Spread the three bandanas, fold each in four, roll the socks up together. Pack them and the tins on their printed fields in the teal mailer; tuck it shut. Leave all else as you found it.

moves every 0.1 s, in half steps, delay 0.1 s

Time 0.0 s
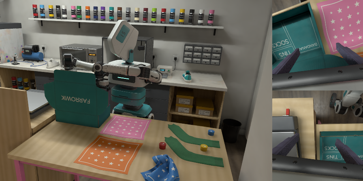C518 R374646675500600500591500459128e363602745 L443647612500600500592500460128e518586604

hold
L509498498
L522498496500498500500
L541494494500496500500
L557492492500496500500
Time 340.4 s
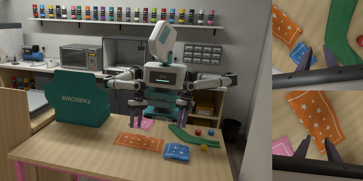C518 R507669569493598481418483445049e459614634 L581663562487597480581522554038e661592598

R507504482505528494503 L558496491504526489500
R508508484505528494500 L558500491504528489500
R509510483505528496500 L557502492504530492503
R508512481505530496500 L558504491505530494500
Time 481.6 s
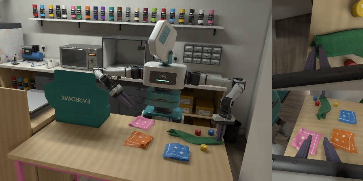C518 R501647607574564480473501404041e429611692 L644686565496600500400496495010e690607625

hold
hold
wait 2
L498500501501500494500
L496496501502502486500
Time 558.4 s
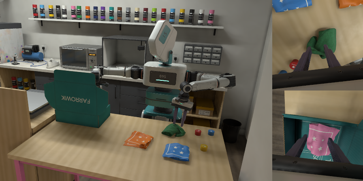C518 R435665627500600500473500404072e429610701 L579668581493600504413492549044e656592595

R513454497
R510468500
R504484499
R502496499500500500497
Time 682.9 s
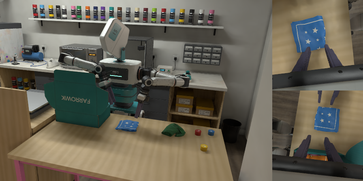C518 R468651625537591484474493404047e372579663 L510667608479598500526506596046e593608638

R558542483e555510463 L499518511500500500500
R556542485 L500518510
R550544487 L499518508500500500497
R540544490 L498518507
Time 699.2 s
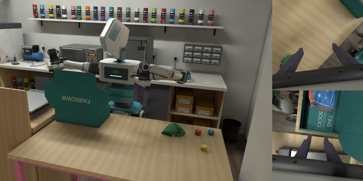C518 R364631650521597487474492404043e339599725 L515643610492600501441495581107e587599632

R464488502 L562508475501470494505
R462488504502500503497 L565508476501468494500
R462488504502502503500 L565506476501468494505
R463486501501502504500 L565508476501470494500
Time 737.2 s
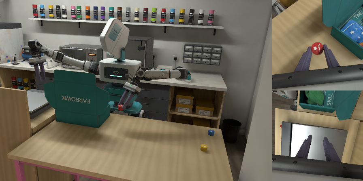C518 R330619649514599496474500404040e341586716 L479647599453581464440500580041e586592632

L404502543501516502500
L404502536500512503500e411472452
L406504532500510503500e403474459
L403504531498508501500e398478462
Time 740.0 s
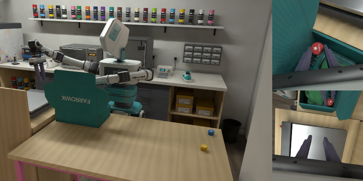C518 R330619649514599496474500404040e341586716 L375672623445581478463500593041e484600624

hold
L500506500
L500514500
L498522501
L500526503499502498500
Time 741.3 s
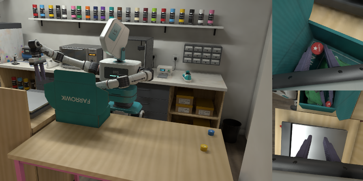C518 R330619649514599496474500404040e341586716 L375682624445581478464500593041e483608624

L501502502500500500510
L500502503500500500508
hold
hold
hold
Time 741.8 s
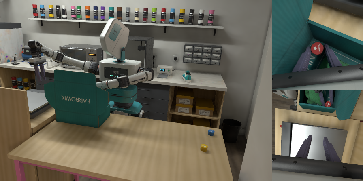C518 R330619649514599496474500404040e341586716 L375683624445581478464500593049e483609624

hold
L502496499
L503488500
L504480502
L507476502
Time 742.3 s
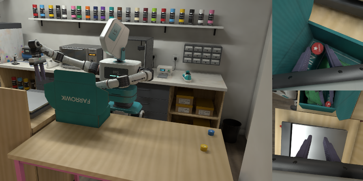C518 R330619649514599496474500404040e341586716 L376681624445581478464500593049e483608624

L510468503
L511460504
L516454505
L522448506
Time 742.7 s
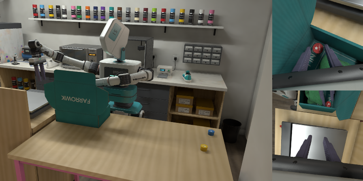C518 R330619649514599496474500404040e341586716 L378673625445581478464500593049e486604622

L534450502502498499500
L546452500
L562458495500498500500
L571466494
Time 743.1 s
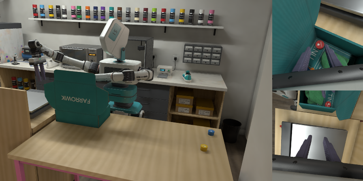C518 R330619649514599496474500404040e341586716 L386662625446581478463500593049e492596619

L549482495500498500500
hold
R498502501 L500502500
hold
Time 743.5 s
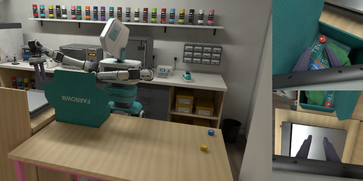C518 R330619649514599496474500404040e341586716 L395659625445581477462500592049e502593615

L507498500500500500503
L542488493502498499500e537482489
L579478485502496499500e574472481
L596476484500496500500
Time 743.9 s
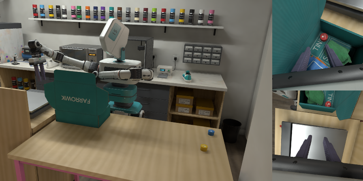C518 R330619649514599496474500404040e341586716 L401657623446581477461500592052e505591614

L599480485500496500500
L598482480500496497500
L600484476500496497500
L603488474502494499503e605492505
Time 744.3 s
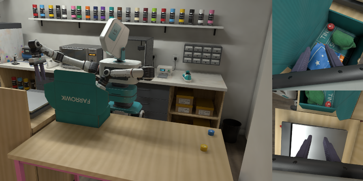C518 R330619649514599496474500404040e341586716 L423652619447581475458500591052e526587610

L604490471500494500500e611494513
L603492469499494498500
L601494471500494497500
L601494468502492499500
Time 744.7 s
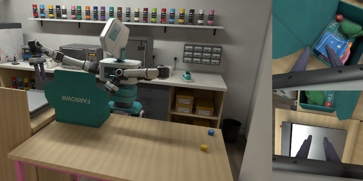C518 R330619649514599496474500404040e341586716 L446650613448581473454500589055e550587613

L602494465500492500500e608516549
L602494462499490498500e600518555
L601496461500486497503e589522558
L598500453500480497500e577522557
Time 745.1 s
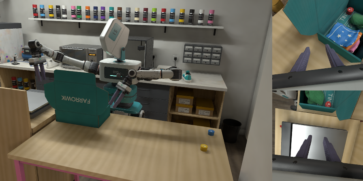C518 R330619649514599496474500404040e341586716 L468648605450581469448500585055e575591623

L594504448500474497500
L593506447500470500500
L595508443500468500500
L596508444500468497500
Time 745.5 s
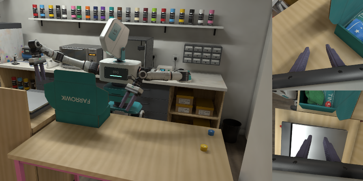C518 R330619649514599496474500404040e341586716 L489649594457581460432500573058e590597636

L591506448500468497500
L586506457500468500500
L583506467499468498500
L580506476499468498500
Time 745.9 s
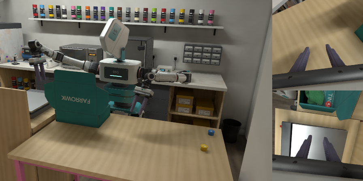C518 R330619649514599496474500404040e341586716 L509651583468581451416500555058e598603646

L577508482499468498500
L576508484500468500500
L577508486500468500500
L576508487499468498500
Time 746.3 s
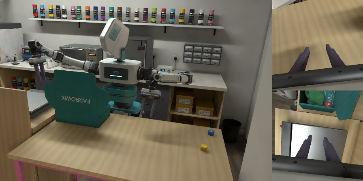C518 R330619649514599496474500404040e341586716 L526652579481581445406500533058e603607655

L574508488499468498500
L574508488500468500500
L576508487500468500500
L579508488500468500500
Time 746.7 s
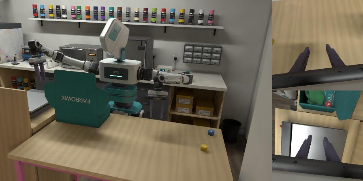C518 R330619649514599496474500404040e341586716 L543654577495581442400500509058e605609661

Re500498500 L578508490500468500503e505514519
L578508493500470500500
L576508494499472498500
L579512505500474497500
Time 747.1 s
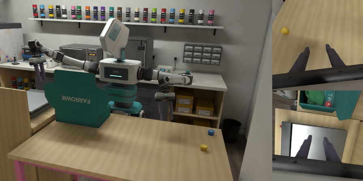C518 R330619649514599496474500404040e341586716 L560656575508581442401500486058e606612667

R500500500 L583512512502476499500
L586510517500476500500
L589512520499478498500
L587514524499480498500e503526553
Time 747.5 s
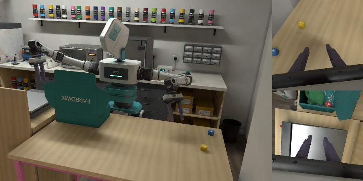C518 R331619649514599496474500404040e341586716 L579659578519581445406500467061e608614675

L585512526500482500500
L587514524500480500500
L588514526500480500500
L588512526500480500500
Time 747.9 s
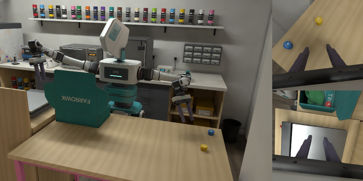C518 R331619649514599496474500404040e341586716 L598662583527581448411500454061e608619686

L588514526502480499500e497510532
L587514524500480497500e495514524
L583512522499482498500
L575512523500482500500
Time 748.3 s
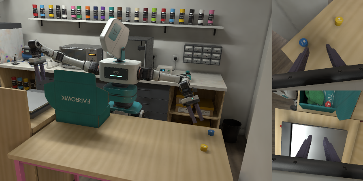C518 R331619649514599496474500404040e341586716 L617665589535581453419500441061e607621693

L567510522500484500500
L551508514500488500500
L536504510499492498500
L516502505
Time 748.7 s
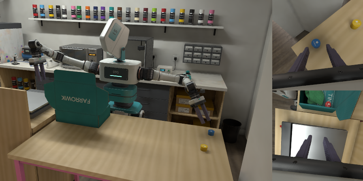C518 R331619649514599496474500404040e341586716 L631667593539581456426500433061e607621696

hold
hold
L502506496e500506493
L505516494
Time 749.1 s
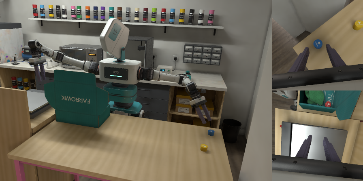C518 R330619649514599496474500404040e341586716 L632667593540581456426500432061e607621697

L509526488501500502500
L512532486503500500497
L513536485
L512536486
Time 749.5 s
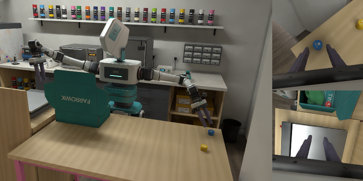C518 R330619649514599496474500404040e341586716 L634673590540581458426501432061e607621695

L512532486
L512528486e500506487
L510524487
L510520490
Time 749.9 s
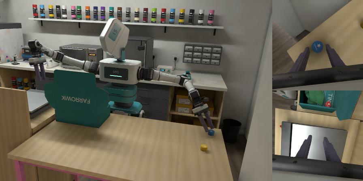C518 R330619649514599496474500404040e341586716 L637680587540581458426501432058e607621691

L508516494
L505512494
hold
hold
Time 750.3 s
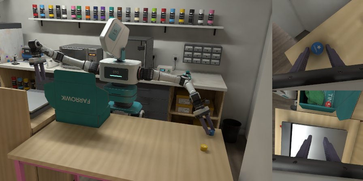C518 R331619649514599496474500404040e341586716 L638684586540581458426501432058e608621689

hold
L500500500500500500489
hold
hold
hold
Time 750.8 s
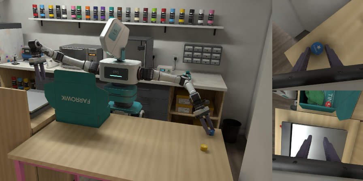C518 R330619649514599496474500404040e341586716 L638684585540581457426501432046e608621689

L500500500500500500491
hold
hold
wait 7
L500492500
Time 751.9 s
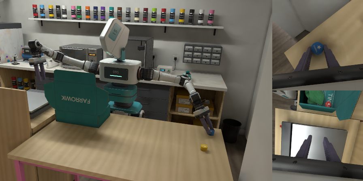C518 R331619649514599496474500404040e341586716 L638684585540581458426501432041e608621689

L500484500498500501500
L500476500
L497466500
L489462499500502500500
